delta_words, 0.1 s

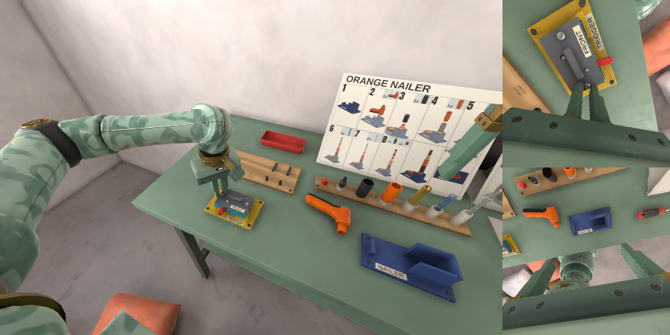R 321 169 154, 0 100 -1, 92 -1 -40, 110. L -86 402 330, -1 100 0, -88 -1 -47, 12. Base. Head 24 43. Camera 448, 0 69 73, 100 0 0

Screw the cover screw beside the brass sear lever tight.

R right 0 L left 2 near 2 ccw 27 B500500500
